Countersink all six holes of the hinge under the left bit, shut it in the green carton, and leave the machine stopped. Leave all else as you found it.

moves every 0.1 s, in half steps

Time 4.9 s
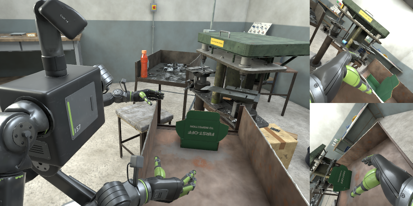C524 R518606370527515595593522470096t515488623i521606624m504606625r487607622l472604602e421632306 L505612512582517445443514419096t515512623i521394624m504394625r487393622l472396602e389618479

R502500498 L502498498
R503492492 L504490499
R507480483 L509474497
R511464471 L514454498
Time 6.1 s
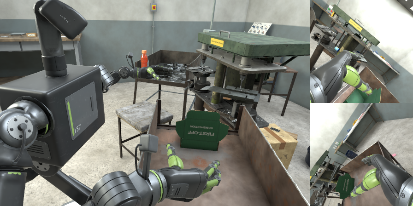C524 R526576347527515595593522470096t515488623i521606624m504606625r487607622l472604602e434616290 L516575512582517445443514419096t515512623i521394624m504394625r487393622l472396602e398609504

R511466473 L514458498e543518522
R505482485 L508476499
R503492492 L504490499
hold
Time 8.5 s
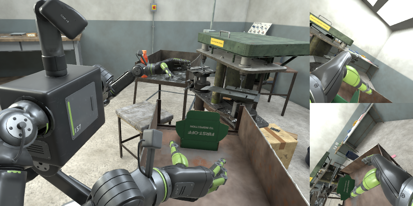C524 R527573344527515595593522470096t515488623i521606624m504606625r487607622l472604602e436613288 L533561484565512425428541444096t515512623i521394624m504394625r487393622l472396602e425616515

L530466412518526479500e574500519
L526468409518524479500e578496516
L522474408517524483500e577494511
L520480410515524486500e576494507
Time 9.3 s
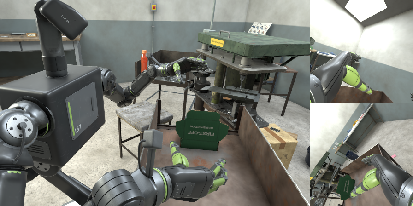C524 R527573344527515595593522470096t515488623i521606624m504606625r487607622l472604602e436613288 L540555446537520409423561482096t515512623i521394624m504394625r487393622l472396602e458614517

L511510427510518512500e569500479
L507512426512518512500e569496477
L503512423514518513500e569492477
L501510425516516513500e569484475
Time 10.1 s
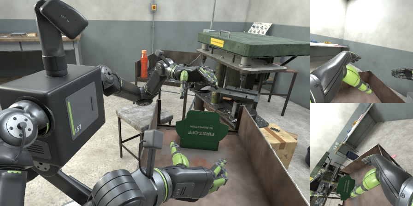C524 R527573344527515595593522470096t515488623i521606624m504606625r487607622l472604602e436613288 L539561414510549413413547516096t515512623i521394624m504394625r487393622l472396602e487607507

L491512446527506507500e558458480
L492512452530504503500e554452481
L495512461530500501500e550448480
L498512467532498502500e545444484
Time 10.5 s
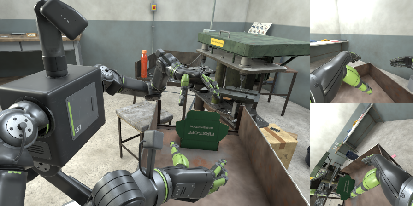C524 R527573344527515595593522470096t515488623i521606624m504606625r487607622l472604602e436613288 L538565405507567426412539528096t515512623i521394624m504394625r487393622l472396602e499597503

L498512475533496500500e542442483
L501510484531492497500e535440486
L503510492531490497500e528440491
L506506499529488495500e524442488
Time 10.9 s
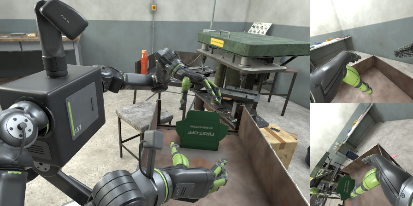C524 R527573344527515595593522470096t515488623i521606624m504606625r487607622l472604602e436613288 L539569402512583445411534531096t515512623i521394624m504394625r487393622l472396602e507584500

L508504503527488495500e520444489
L509502508527486495500e515440495
L512496514526484492500e511440496
L511494518524484492500e509450495
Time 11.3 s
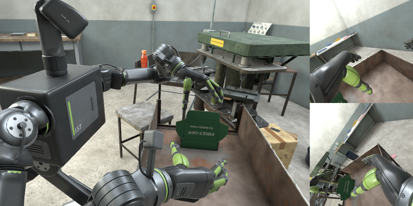C524 R527573344527515595593522470096t515488623i521606624m504606625r487607622l472604602e436613288 L542569405521591464410532528096t515512623i521394624m504394625r487393622l472396602e510571498

L513496520521484494500e507454493
Re500498500 L512492522519484493500e503454496
L510490524517484493500e500458498
L510490524516484493500e498460500
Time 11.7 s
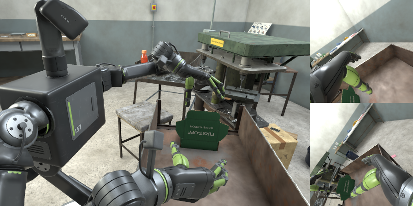C524 R527573344527515595593522470096t515488623i521606624m504606625r487607622l472604602e436613288 L544569410528593479408533523096t515512623i521394624m504394625r487393622l472396602e511562497

L509488520514486492500e498464498
L509488520511488494500e498474498
L505488519509490493500e498480500
L503490517507490495500e496476499
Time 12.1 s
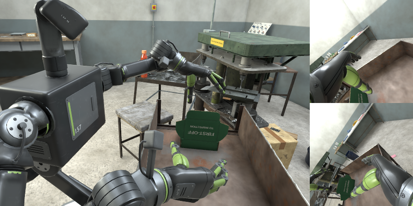C524 R527573344527515595593522470096t515488623i521606624m504606625r487607622l472604602e436613288 L547566415535593491408536516096t515512623i521394624m504394625r487393622l472396602e510556497

L504492513507492497500
L503494509505496497500
L499496504502498498500
hold
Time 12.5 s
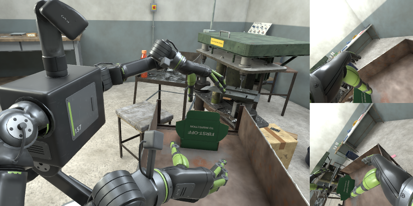C524 R527573344527515595593522470096t515488623i521606624m504606625r487607622l472604602e436613288 L548565416537593494408537514096t515512623i521394624m504394625r487393622l472396602e510553497

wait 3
L498496502
L495496503
hold
hold
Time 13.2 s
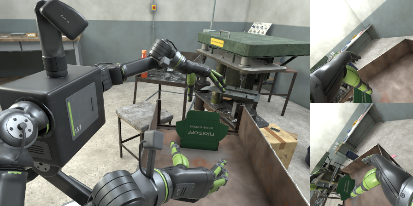C524 R527573344527515595593522470096t515488623i521606624m504606625r487607622l472604602e436613288 L547565417537593494408537514096t515512623i521394624m504394625r487393622l472396602e510553497

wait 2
R497492504504500501500
R494484509512498502500
R491474517520494503500e500496498
R486464522528492505500e497488491
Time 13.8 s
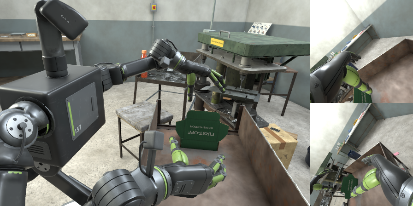C524 R526570346525508597593526474096t515488623i521606624m504606625r487607622l472604602e437613288 L547565417537593494408537514096t515512623i521394624m504394625r487393622l472396602e510553497

R482454523535490506500e498488489
R479444525543488509500e500488490
R477434525552486515500e500484490
R476428522559484520500e498482487
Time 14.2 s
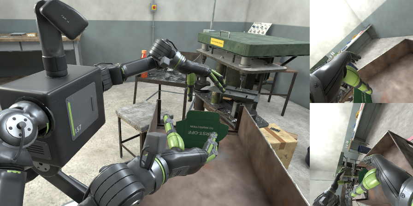C524 R522557351516478596592538493096t515488623i521606624m504606625r487607622l472604602e436610286 L547565417537593494408537514096t515512623i521394624m504394625r487393622l472396602e510553497

R475426518565482525500e496482485
R474420510571478533500e498480486
R478418500578476540500e496478485
R484424489582474545500e495476485
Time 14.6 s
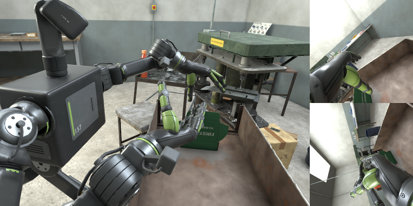C524 R517539352514435574579553532096t515488623i521606624m504606625r487607622l472604602e436605283 L547565417537593494408537514096t515512623i521394624m504394625r487393622l472396602e510553497

R494432479584472551500e495476485
R503440468587470558500e495474485
R513454462589470562500e494476487
R524470457590470566500e493474484
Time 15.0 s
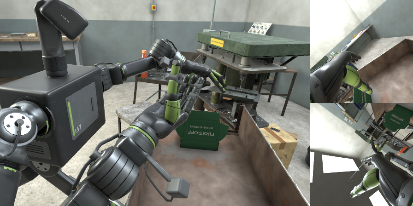C524 R518526344537411527545542579096t515488623i521606624m504606625r487607622l472604602e434599279 L547565417537593494408537514096t515512623i521394624m504394625r487393622l472396602e510553497

R532486455591470571500
R538504454593474573500
R542522455593478573500
R542540457591482575500
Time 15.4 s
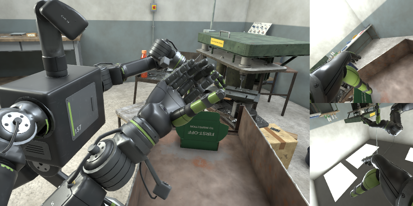C524 R528527332578440483516492598096t515488623i521606624m504606625r487607622l472604602e433592276 L547565417537593494408537514096t515512623i521394624m504394625r487393622l472396602e510553497

R537558462589486574500
R528572466587492572500
R517582471583498571500e484472489
R506586477577502568500e484466489
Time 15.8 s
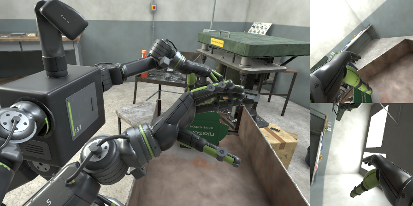C524 R536545323595506471528443577096t515488623i521606624m504606625r487607622l472604602e430586274 L547565417537593494408537514096t515512623i521394624m504394625r487393622l472396602e510553497

R495586483574508566500e484470489
R486586487566512562500e485474491
R477582490559516557500e487476494
R471576493552518552500e490482496
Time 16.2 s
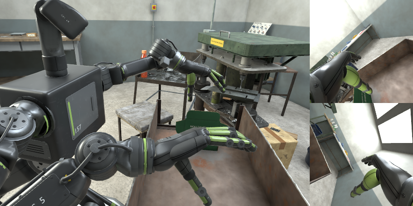C524 R533567320577561481562433540096t515488623i521606624m504606625r487607622l472604602e427580272 L547565417537593494408537514096t515512623i521394624m504394625r487393622l472396602e510553497

R468564497545518546500e492484497
R468556497540518541500e490484496
R468546498530516536500e490486496
R472538499523514528500
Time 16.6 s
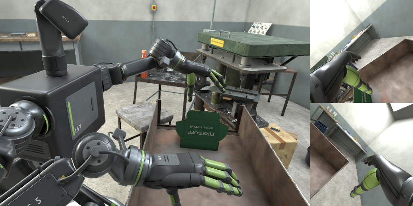C524 R525581320553585495585448512096t515488623i521606624m504606625r487607622l472604602e425577271 L547565417537593494408537514096t515512623i521394624m504394625r487393622l472396602e510553497

R478526500519510521500
R484516501512506514500
R490506500505504509500
hold
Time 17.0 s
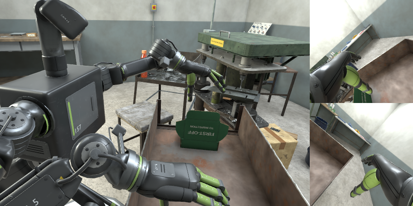C524 R521585320542591501591458502096t515488623i521606624m504606625r487607622l472604602e424576271 L547565417537593494408537514096t515512623i521394624m504394625r487393622l472396602e510553497

R500498502
hold
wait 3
R498496502
R495496503
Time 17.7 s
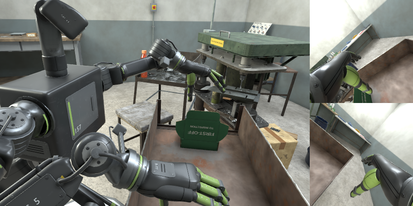C524 R521585320542591501591458502096t515488623i521606624m504606625r487607622l472604602e424577271 L547565417537593494408537514096t515512623i521394624m504394625r487393622l472396602e510553497

hold
hold
hold
B499501500
B497505501
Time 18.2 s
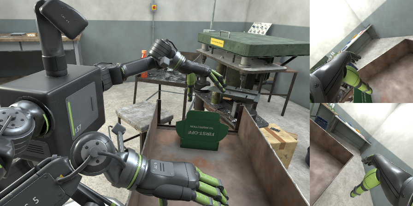C524 R521585320542591501591458502096t515488623i521606624m504606625r487607622l472604602e424576271 L547565417537593494408537514096t515512623i521394624m504394625r487393622l472396602e510553497

B494510501
B491515501
B488519502
R499496504 B485524503
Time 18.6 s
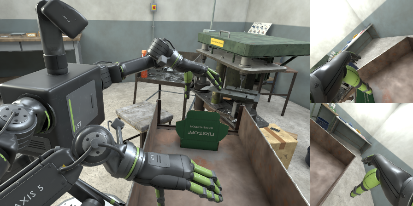C524 R519585327542591501591458502096t515488623i521606624m504606625r487607622l472604602e422576278 L545565424537593495408537514096t515512623i521394624m504394625r487393622l472396602e507553504

B482528503
B480533504
B478537504
B475540505
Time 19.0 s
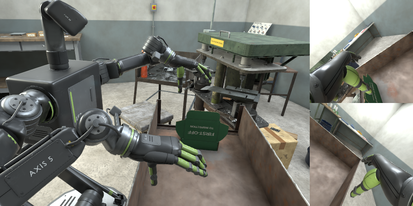C524 R515585344542591502591458503096t515488623i521606624m504606625r487607622l472604602e419576293 L540565441537593495408537513096t515512623i521394624m504394625r487393622l472396602e501553521

B472544505
B470548505
B469550505
B467553506
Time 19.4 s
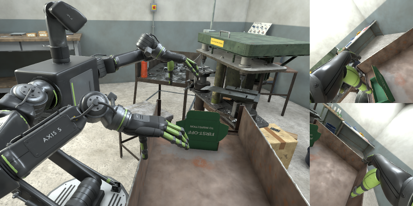C524 R509585368542591502591458505096t515488623i521606624m504606625r487607622l472604602e413576316 L532565465537593496408537512096t515512623i521394624m504394625r487393622l472396602e492553544

B465556507
B464558507
B463560507
B462561507
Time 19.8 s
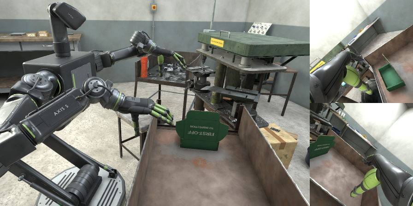C524 R500585398542591503590458507096t515488623i521606624m504606625r487607622l472604602e406576344 L521565496537593496408537510096t515512623i521394624m504394625r487393622l472396602e480553574

B461562507
B460563507
B461563507
B461563507
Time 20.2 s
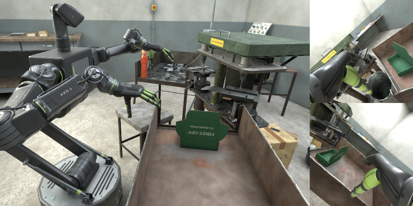C524 R490585430542591504590458509096t515488623i521606624m504606625r487607622l472604602e397576374 L509565528537593497407537508096t515512623i521394624m504394625r487393622l472396602e466553606

B461562507
B461562507
B462561507
B463558507
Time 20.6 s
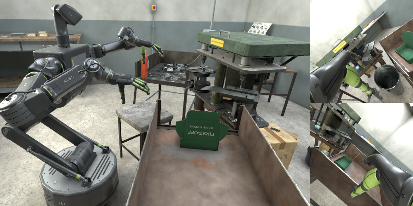C524 R480585462542591505590458511096t515488623i521606624m504606625r487607622l472604602e388576403 L497565561537593498407537506096t515512623i521394624m504394625r487393622l472396602e452553637

B464557507
B466555506
B468552506
B469549505
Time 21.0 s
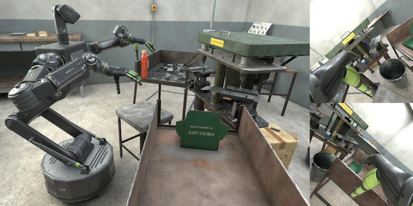C524 R470585490542591505590458512096t515488623i521606624m504606625r487607622l472604602e379576430 L485565589537593498407537504096t515512623i521394624m504394625r487393622l472396602e439553664

B470547505
B473543505
B476540505
B479535504
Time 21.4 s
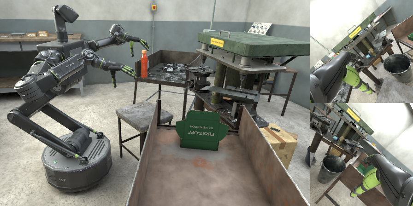C524 R461585512542591506590458514096t515488623i521606624m504606625r487607622l472604602e372576451 L475565611537593499407537502096t515512623i521394624m504394625r487393622l472396602e428553686

B481531503
B483527503
B486522503
B489518502
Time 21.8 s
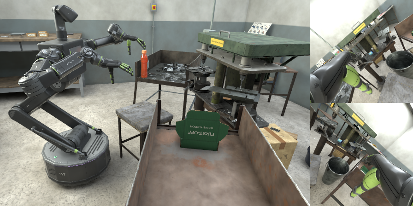C524 R456585526542591506590458515096t515488623i521606624m504606625r487607622l472604602e367576463 L469565625537593499407537502096t515512623i521394624m504394625r487393622l472396602e421553699

B492513501
B495508501
B497504501
B498506499
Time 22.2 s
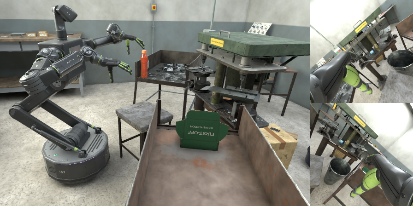C524 R454585531542591507589458515096t515488623i521606624m504606625r487607622l472604602e365576468 L467565630537593499407537501096t515512623i521394624m504394625r487393622l472396602e419553704

B496513496
B493523493
B490534490
B487543487
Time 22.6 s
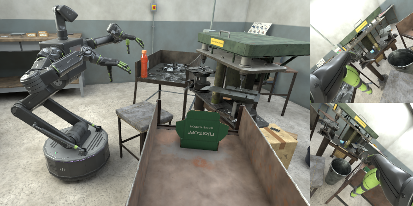C524 R451585537542591506590458513096t515488623i521606624m504606625r487607622l472604602e361577477 L466565636537593499407537503096t515512623i521394624m504394625r487393622l472396602e418553712

B484550485
B483556483
B482561482
B481564481
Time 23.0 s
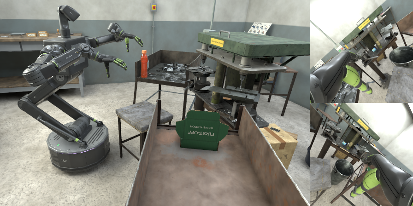C524 R443585557542591504590458509096t515488623i521606624m504606625r487607622l472604602e350577501 L462565655537593497407537508096t515512623i521394624m504394625r487393622l472396602e420553732

B481564481
B481564481
B482560483
B482557484
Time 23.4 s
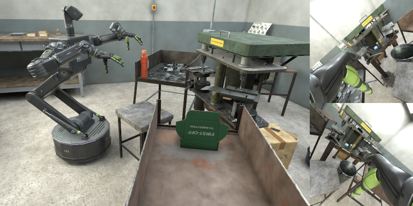C524 R436585580542591501591458504096t515488623i521606624m504606625r487607622l472604602e340576529 L460565677537593495408537513096t515512623i521394624m504394625r487393622l472396602e422553756

B484550485
B487544486
B490535490
B492525493
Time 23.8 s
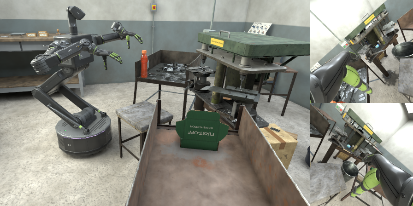C524 R431585596542591499591458500096t515488623i521606624m504606625r487607622l472604602e333576548 L460565692537593493409537516096t515512623i521394624m504394625r487393622l472396602e424553772

B495514496
hold
hold
hold
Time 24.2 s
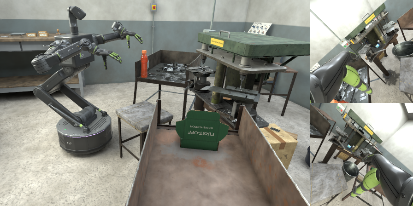C524 R430585599542591499591458499096t515488623i521606624m504606625r487607622l472604602e332576552 L459565694537593493409537517096t515512623i521394624m504394625r487393622l472396602e425553775

hold
hold
hold
hold
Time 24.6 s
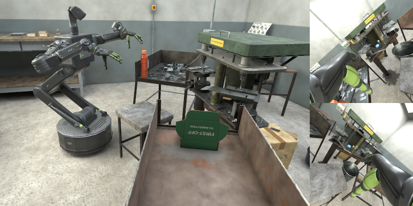C524 R430585599542591499591458499096t515488623i521606624m504606625r487607622l472604602e332576552 L460565694537593493409537517096t515512623i521394624m504394625r487393622l472396602e425553776

hold
B501501500
B507504501
B518509503
B529515505
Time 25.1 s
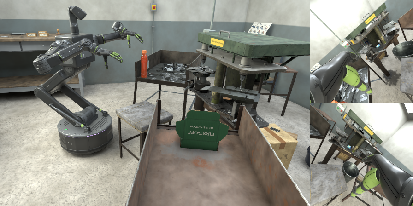C524 R433585600543590500590457500096t515488623i521606624m504606625r487607622l472604602e336576553 L462564695537593494409538517096t515512623i521394624m504394625r487393622l472396602e428553777

B538521507
B546525508
B552528509
B556530510
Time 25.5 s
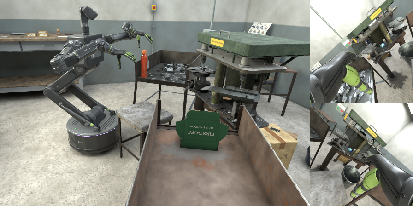C524 R457585607542591501591458502096t515488623i521606624m504606625r487607622l472604602e361577558 L484565704537593494408537515096t515512623i521394624m504394625r487393622l472396602e447553784

B556530510
B555529509
B552528509
B546525508
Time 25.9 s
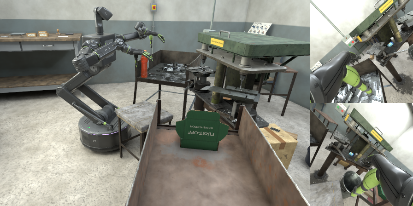C524 R487585617542591502591458504096t515488623i521606624m504606625r487607622l472604602e390576565 L510565714537593495408537512096t515512623i521394624m504394625r487393622l472396602e471553793

B539522507
B530516505
B519510504
B508504502
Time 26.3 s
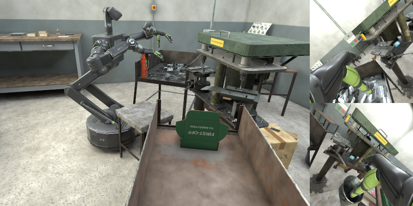C524 R503585623542591502591458506096t515488623i521606624m504606625r487607622l472604602e407576569 L525566721537593496408537510096t515512623i521394624m504394625r487393622l472396602e484553799

hold
hold
hold
hold
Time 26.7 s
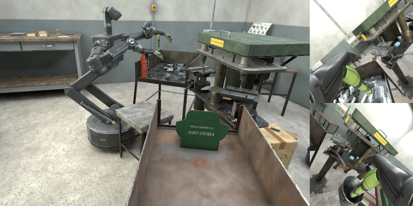C524 R502585623542591503590458506096t515488623i521606624m504606625r487607622l472604602e408576569 L524565720537593496408537510096t515512623i521394624m504394625r487393622l472396602e484553799

hold
hold
hold
hold
